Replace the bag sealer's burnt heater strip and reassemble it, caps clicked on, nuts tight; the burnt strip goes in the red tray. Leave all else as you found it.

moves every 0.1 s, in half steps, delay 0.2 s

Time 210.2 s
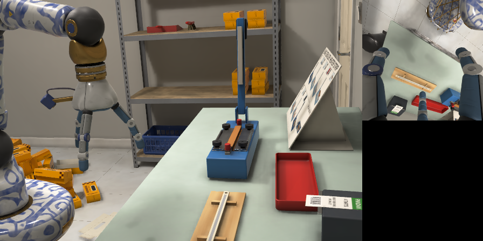C516 R454576459500600500524500597142t500418647i571541647m429541647e387508505

hold
R500496500
R500486500e500486500
R500472500e500470500
R500460500e500460500
R500450500e500458500
R500446500e500458500
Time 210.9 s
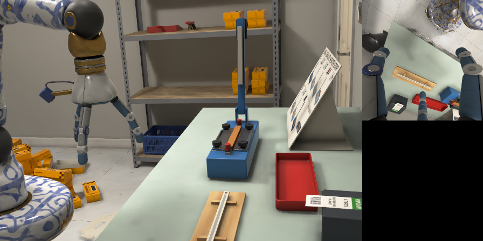C516 R454571459500600500524500597142t500418647i571541647m429541647e387503505

R500454500e500460500
R500460500e500460500
R500460500e500460500
R500460500e500460500
R500462500e500460500
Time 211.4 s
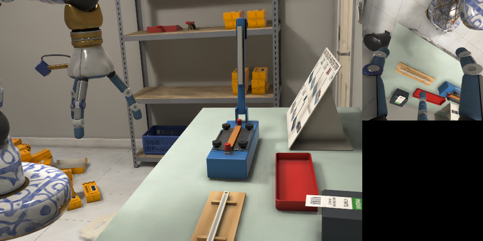C516 R454558459500600500524500597142t500418647i571541647m429541647e387491505

R500462500e500460500
R500462500e500460500
R500460500e500460500
R500460500e500460500
R500466500e500460500
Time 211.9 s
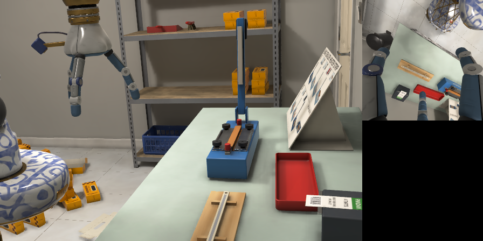C516 R454547459500600500524500597142t500418647i571541647m429541647e387481505

R500478500e500464500
hold
hold
hold
hold
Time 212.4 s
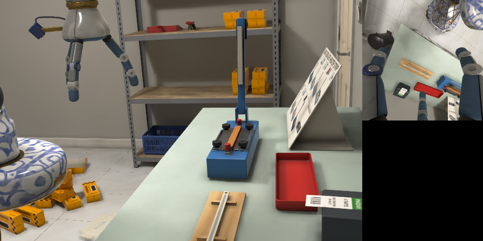C516 R454543459500600500524500597142t500418647i571541647m429541647e387474505

hold
B500501500
B501505500
B504514499
R501498502 B507523499
B509532499
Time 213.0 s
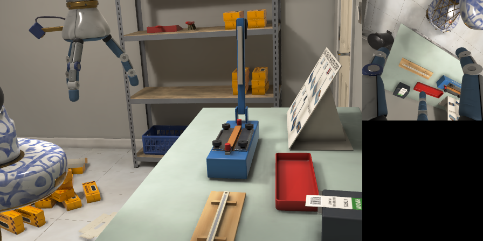C516 R455542460500600500524500597142t500418647i571541647m429541647e388474505

B511540498
B513547498
B514552498
B516557497
B517560497
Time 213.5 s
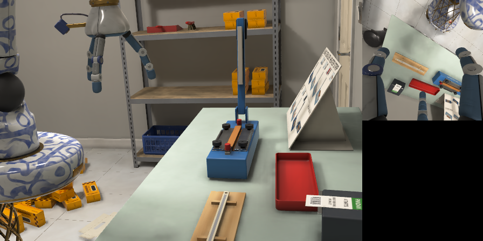C516 R465542479500600500525500597142t500418647i571541647m429541647e400474528

B517562497
R500500500 B517562497
B517560497
B516558498
B514554498
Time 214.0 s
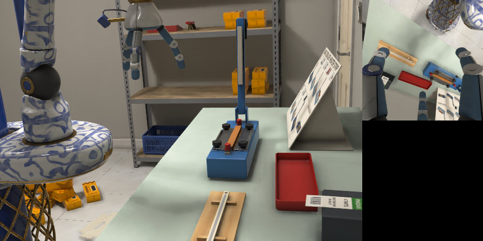C516 R482542508500600500526500597142t500418647i571541647m429541647e417474557

B513548498
B511540498
B509532498
B507524499
B504515500
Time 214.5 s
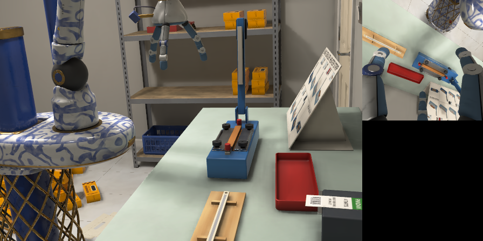C516 R494542529500600500527500596142t500418647i571541647m429541647e428474576

hold
hold
hold
hold
hold
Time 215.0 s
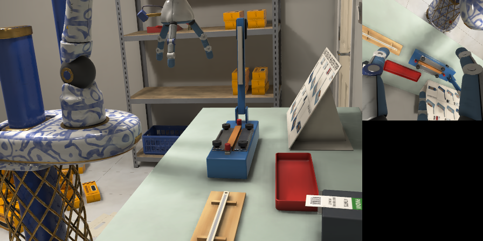C516 R497542534500600500527500596142t500418647i571541647m429541647e431474582

hold
E497500
E480502
E455504
E436506
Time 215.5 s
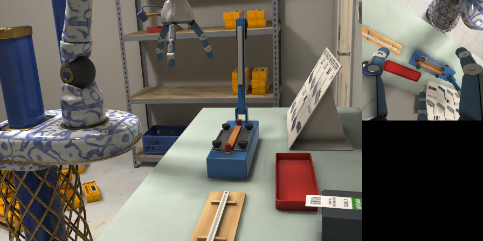C516 R497542535500600500527500596142t500418647i571541647m429541647e431474582

E438506
E459504
hold
hold
hold
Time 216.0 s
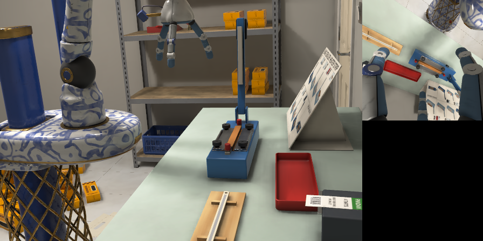C516 R497542535500600500527500596142t500418647i571541647m429541647e431474582

hold
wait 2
R509516503500546500500t500504500i497498500m503498500
R518534505500590500500t500509500i492495500m508495500
R522542507500608500500t500512500i490494500m510494500
R522542507500610500500t500510500i491495500m509495500
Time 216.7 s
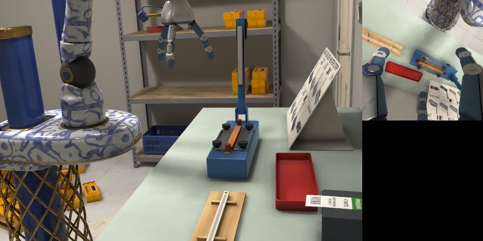C516 R498545535500600500549500587142t500421647i569540647m431540647e433474581

R522542507500610500500t500507500i491495500m509495500
R522542507500610500500t500505500i491495500m509495500
R522540507499612498500t500505500i491495500m509495500
R522540507499610498500t500506500i491495500m509495500
R520542506500610500500t500507500i491495500m509495500
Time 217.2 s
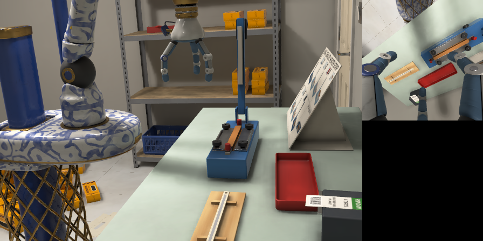C516 R505556537499600500600501502110t500435647i554531647m446531647e439476581

R522542507500610500500t500508500i490495500m509495500
R522542507499610498500t500508500i490494500m510494500
R522540507499612498500t500508500i490494500m510494500
R522540507499612498500t500508500i490494500m510494500
R520542506499610498500t500508500i489494500m511494500
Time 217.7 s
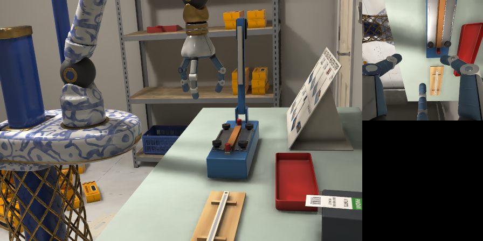C516 R510568539500600500551500414082t500446647i540523647m460523647e448479582

R520542506499610498500t500510500i489494500m511494500
R522540507500610500500t500512500i489494500m511494500
R522540507500610500500t500512499i495497499m505497499
R522542507499610498500t500513499i496497499m504497499e541524523
R522546507499612498500t500504499
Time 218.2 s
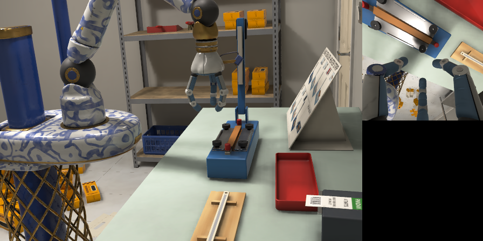C516 R516579541499600500451500413048t500461647i525515647m475515647e458484585

R522548507499604498500t500509497i485491494m515491494
R514550503499570498500t500501500i499500500m501500500
R506548501500534500500t500503501
R501530502t500501502
Rt500503501
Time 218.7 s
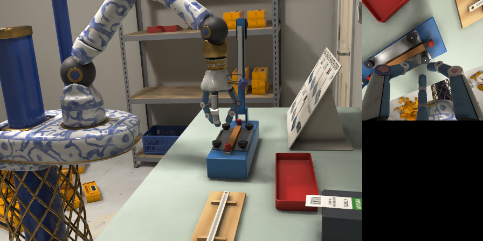C516 R521593542500600500402500479029t500472645i517510645m483510645e469491589

R498500501t500512495i484491492m516491492
Rt500501500i501500500m499500500
R499502498
R493516497i509505504
R487528494m496502502
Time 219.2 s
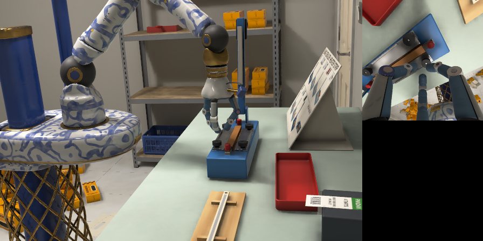C516 R521595542500600500402500481018t500480644i513508643m486508643e469492589

R487530494500502500500m499501501
R492526495
R496524498
R499522498
R500514500
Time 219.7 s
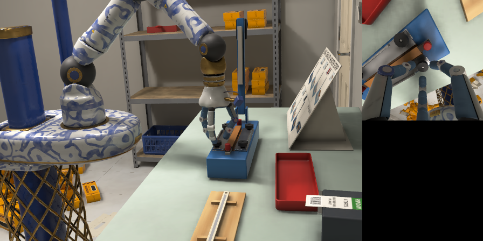C516 R519601541500600500402500482035t500474647i522513647m478513647e471493588

hold
hold
R500500500t500502501i498499500m503498500
Rt500504501i496498500m504497500
Rt500504500m505497500
Rt500506500i496497500m505497500
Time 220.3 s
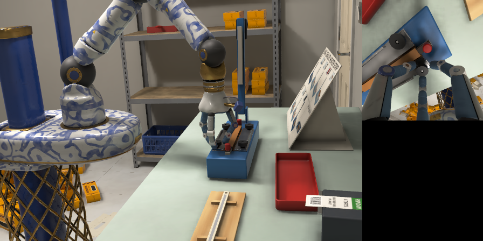C516 R519605541500600500402500482032t500477647i521512647m479512647e472494587

Rt500506500i496497500m505498500
Rt500501500i496497500m501500500
Rt500502499i499499500m502499499
Rt500507496i493496496m508495495
Rt500513494i488493493m514491492
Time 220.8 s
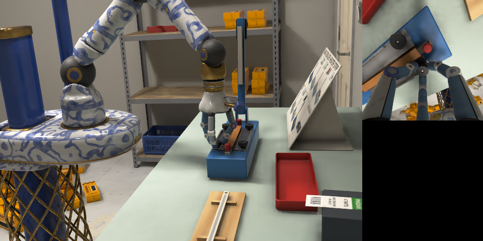C516 R519604541500600500402500482023t500480647i517510647m483510647e472494587

Rt500512495m513492494
hold
Ri490494495
Rm512492494
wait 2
R500500500500450500500
R500500500500400500500i489493494m513491493
R500498500502382499500t500512495i488492494
R500498500502382499500t500513494i487491492m515490491
R500498500500382500500t500514493i485490491m517490490
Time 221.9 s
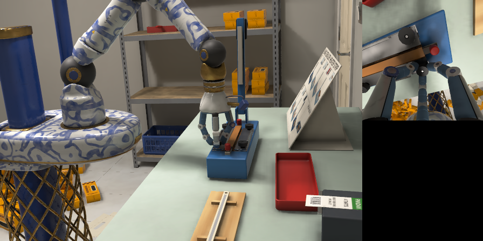C516 R519605541500600500421500439021t500482647i516510646m484509647e470493583

R499498498500382500500
R499498498502382499500
R499498498502384499500m516490491
R500498500500382500500
R500498500500382500500
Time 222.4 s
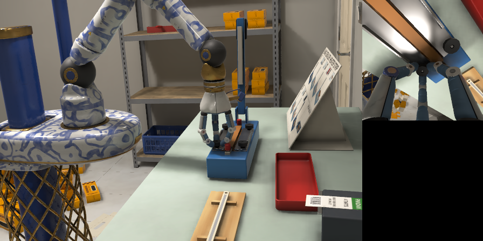C516 R519605541500600500521500402020t500482647i516509646m485509646e466491575

R499498498502382499500
R499498498502382499500
R499498498500382500500
R499498498500382500500
R499498498500384500500
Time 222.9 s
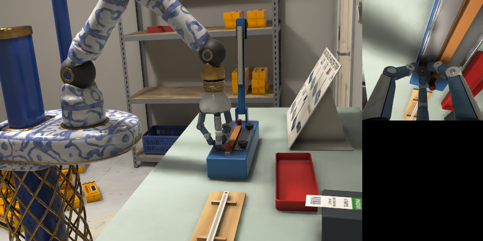C516 R519605541500600500597500476020t500482647i516509646m485509646e462491567

R499498498502384499500
R499498498502382499500i485489491m515488491
R499498498500382500500
R499498498500382500500
R501498497500382500500
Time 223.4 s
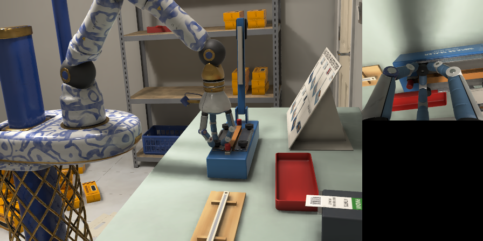C516 R519605541500600500565500576020t500482646i516509646m485509646e458492559

R501498497500382500500
R501498497500382500500
R502498499502382499500
R502498499502390499500t500510496i489491494m512491494
R502496499500430500500t500504499i496497498m504497498
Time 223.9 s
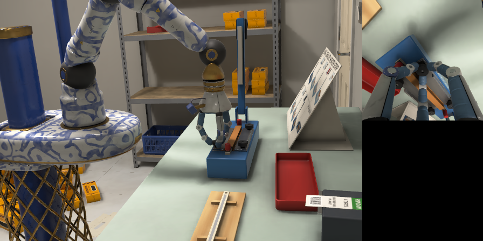C516 R519605541499600500459500591020t500482646i516509646m484509647e454494551

R502496499500482500500t500499500i501500500m500500499
R500496500500544500500t500499500i501500500m499500500
R500494500500594500500t500498499i501500499m499500499
R500494500500616500500t500497499i502501499m499500499
R500494500500620500500t500496500i503502500m498501500
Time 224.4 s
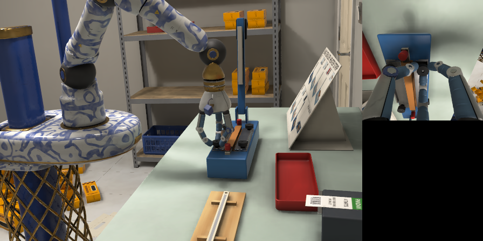C516 R519604541499600500443499582024t500481647i517510647m482512647e454494551

R498496501498618501500t500497500m498501500
R500498500498618501500
R500500500500618500500m499500500
R500500500501618502500m499500500
R500500500501618502500
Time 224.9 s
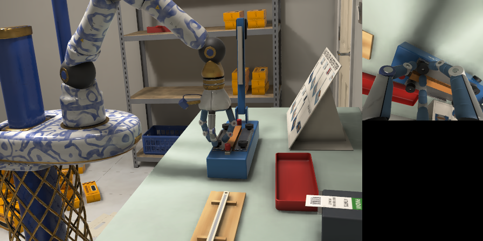C516 R519603541500600500550500586030t500477646i520512646m480512647e457491560

R500500500500618500500
R498500501498618501500
R500500500498618501500
R500500500500618500500
R500500500500618500500
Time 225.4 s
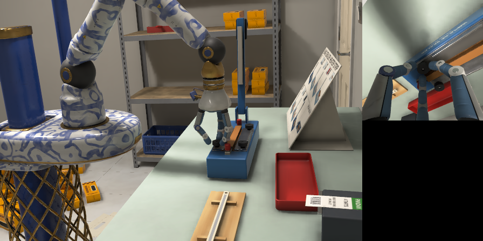C516 R519603541499600500600501492031t500477646i520512646m480512647e461490568

R500500500500618500500
R500500500498616501500
R500500500498618501500
R500500500500618500500
R500502500500618500500
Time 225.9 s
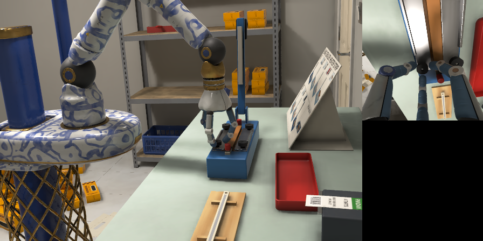C516 R519603541500600500537500407031t500477646i520512646m480512647e465491576

R498504501500618500500t500502500i498499500m503499500
R498504501498618501500t500504500i496498500m504497500
R500506500498610501500m504497500
R500504500500568500500t500504500i496497500m505497500
R500500500500524500500t500499500i496497500m501500500
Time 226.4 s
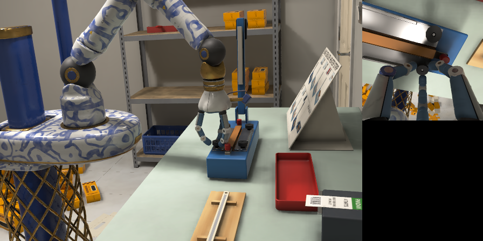C516 R519604541500600500433500426026t500479646i518511646m482510647e470493583

Rt500501500i499499500m502499499
Rt500506498i493497497m507495496
R500500500500492500500t500510496i489494494m512492494
R500500500500450500500i489494494m512492494
R500500500500406500500
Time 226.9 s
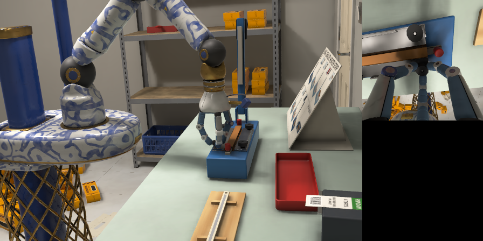C516 R519604541500600500419500441023t500480647i516509647m483510647e470493584

R500498500502386499500t500509496i489493494m512492494
R500498500502382499500t500510495i488492493m514492492
R500500500500382500500t500511495i487490492m515491492
R500498500500382500500t500512494i486490492m516490491
R500498500502382499500
